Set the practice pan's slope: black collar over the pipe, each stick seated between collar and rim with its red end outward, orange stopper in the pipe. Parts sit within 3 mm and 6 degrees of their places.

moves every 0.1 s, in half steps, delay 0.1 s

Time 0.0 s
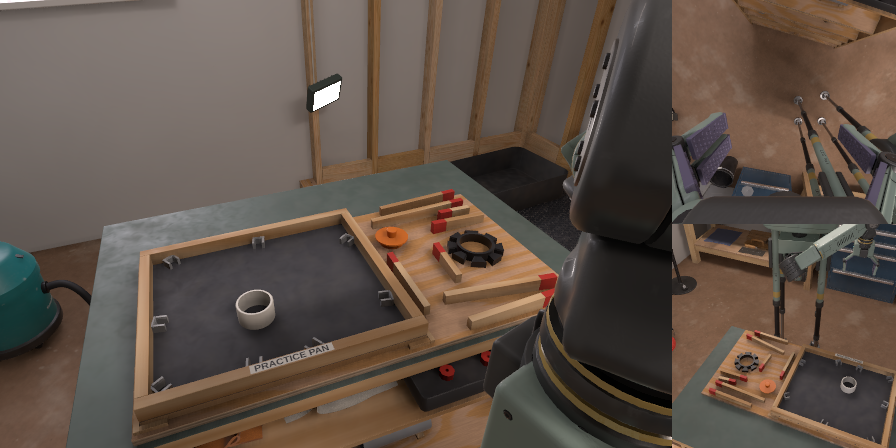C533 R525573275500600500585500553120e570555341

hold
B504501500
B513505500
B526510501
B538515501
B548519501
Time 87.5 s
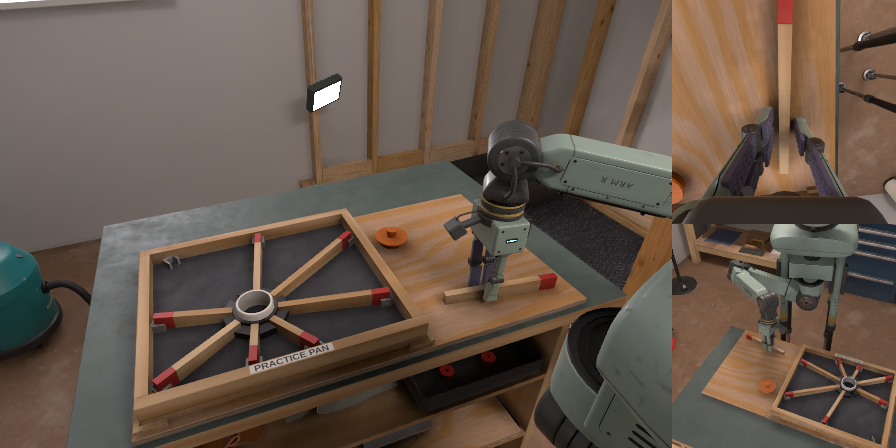C533 R560626390499600500516500401025e642583356

R500500500500500500475
hold
hold
hold
hold
hold
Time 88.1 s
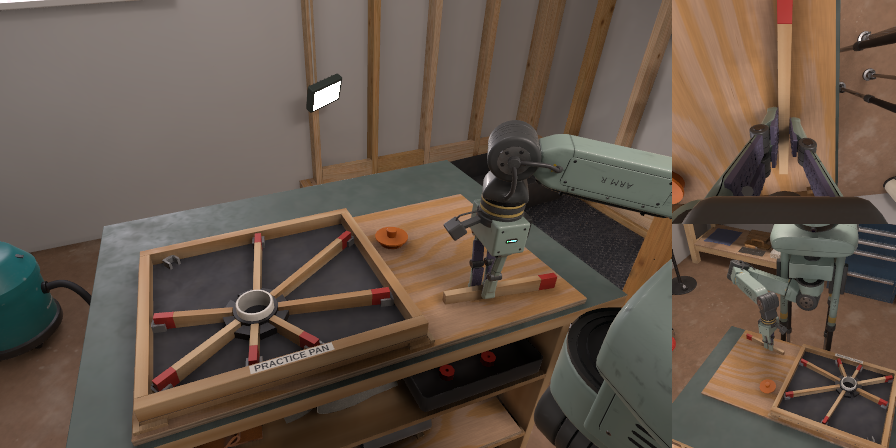C533 R560626390499600500516500401011e642583356

hold
hold
hold
hold
R500486500
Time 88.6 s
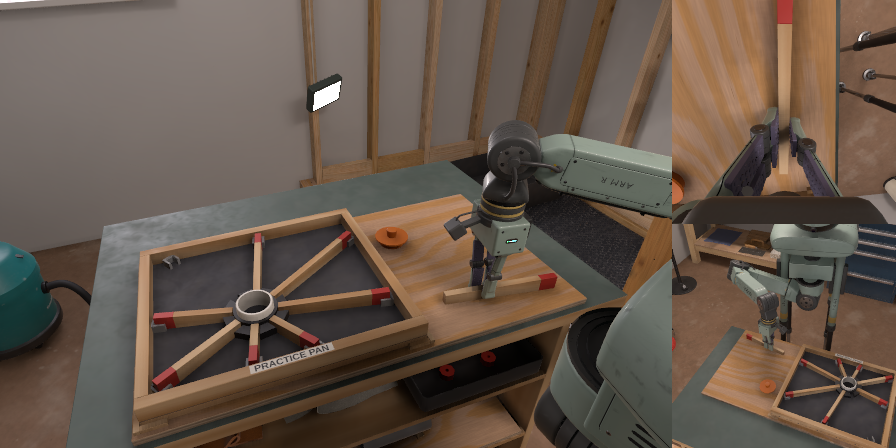C533 R560626390499600500516500401011e642583356

R500470500
R498452499
R496442499
R486440501500492500500
R472446502500484500500
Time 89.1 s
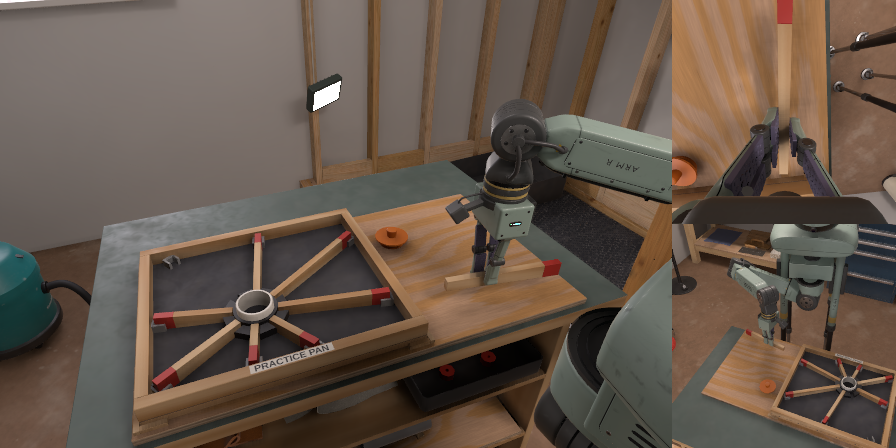C533 R559617390499600500516500401011e640579356

R452464504498474499500
R435484505500464500500
R417496505500452500500
R401500505500442500500
R390500506500438500500e408492579
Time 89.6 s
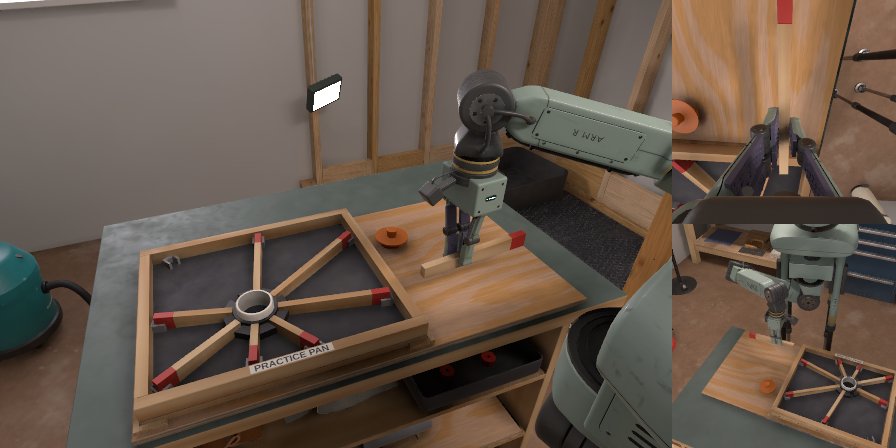C533 R542609391500600499548499412011e624574374

R384500506502436501500e399494574
R381500506502434501500e393500569
R381500506500434503500
R381500506500432503500
R384502506502434501500
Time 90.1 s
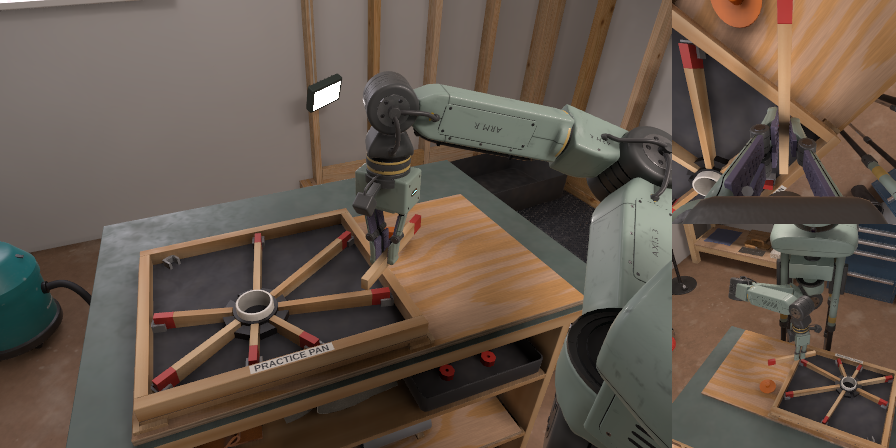C533 R511608393500600499590499456011e594574392

R384502506502434501500
R383500508500434503500
R383500508500434503500
R383502508502434501500
R383506508502434501500
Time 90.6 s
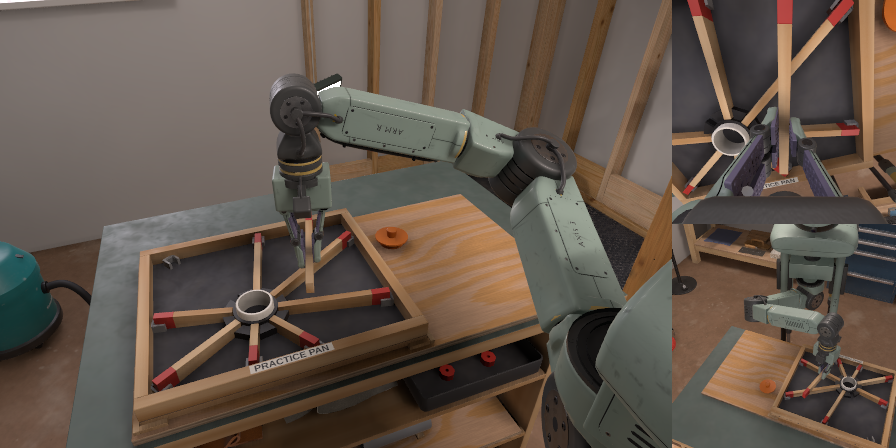C533 R479609395501600499599499516011e561577397

R383512508500434503500
R391516507502438504500
R401518508503444503500
R420516508502454501500
R437516506500464503500
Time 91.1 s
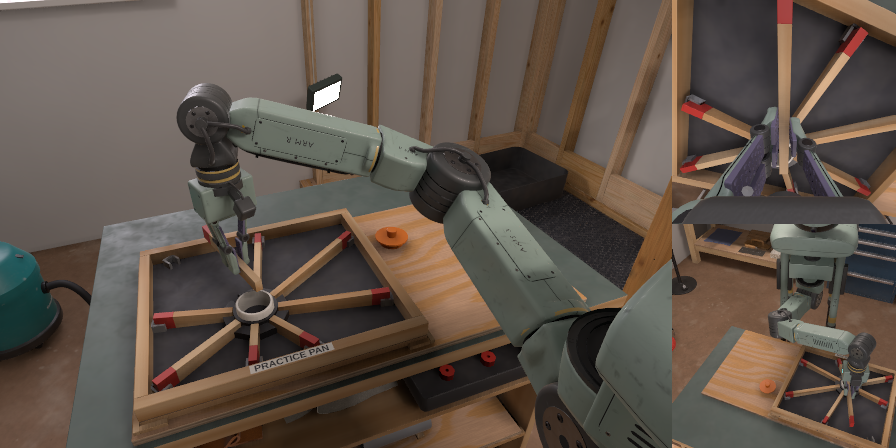C533 R450612396501600499574500567011e533580392

R458514506500476503500
R475510505502486501500
hold
R499500502
hold
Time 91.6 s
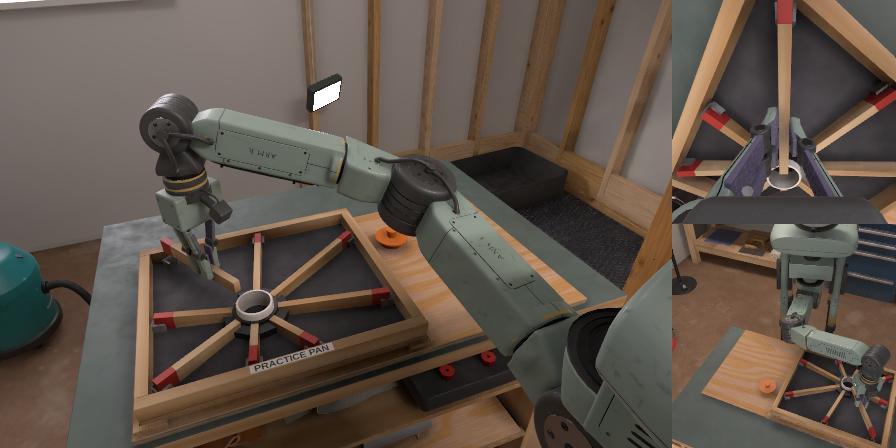C533 R442614397501600500562500578011e527581390

hold
R499504502
R499510502
R499516502
R500518500
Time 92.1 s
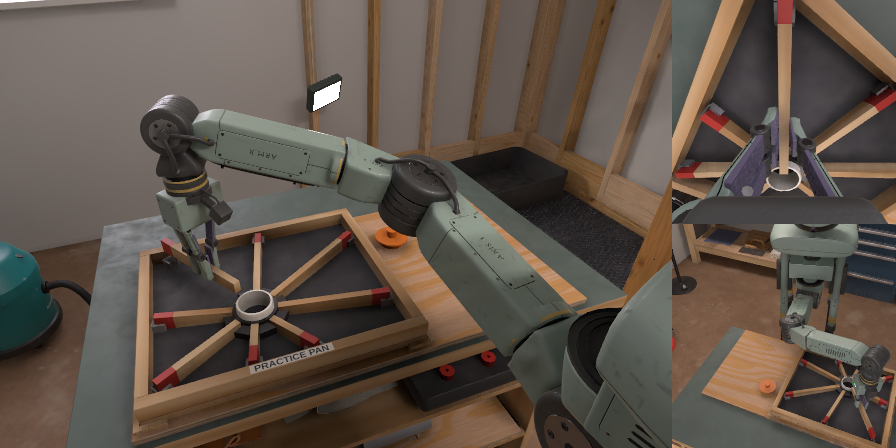C533 R442616397501600500562500578011e527582390

R500518500e507502504
R500518500e509496502
R500514500e507492501
R501514498e509494502
R501512498e506498502
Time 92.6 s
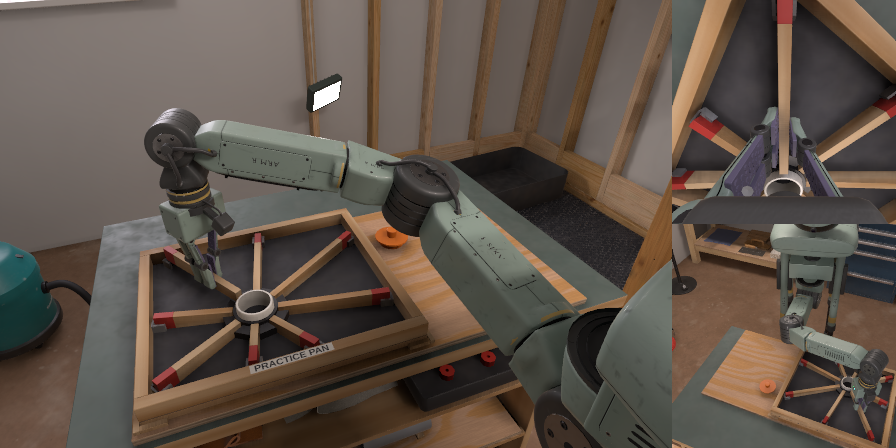C533 R442620397501600500562500578011e529581391

R502514501
R500510500
R500508500
hold
hold
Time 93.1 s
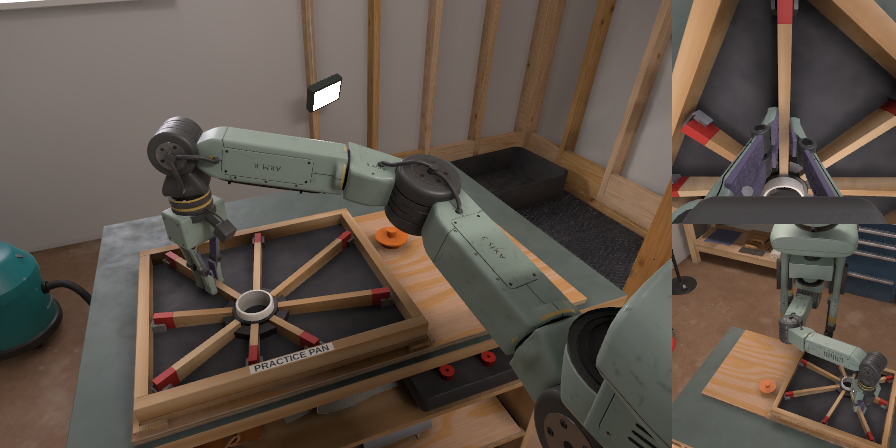C533 R442623397500600500562500578011e529582391

hold
R500500500500500500511
hold
hold
hold
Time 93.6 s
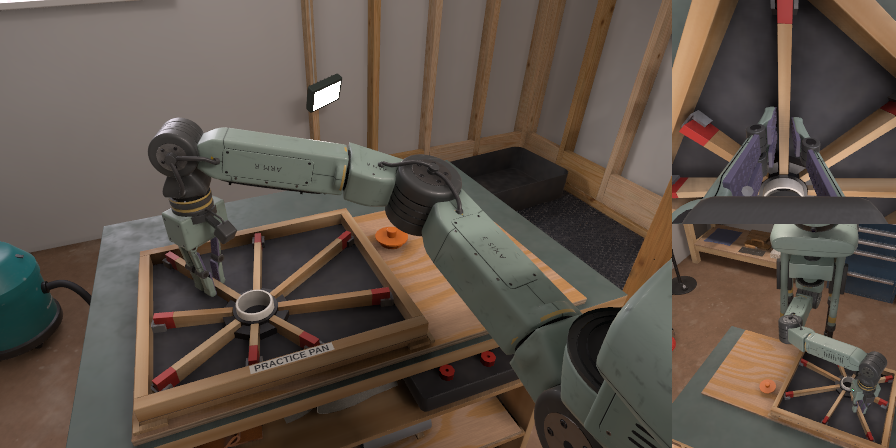C533 R442623397500600500562500578021e530582392

hold
hold
R500488500
R500472500
R502458501
R506450502500500500512
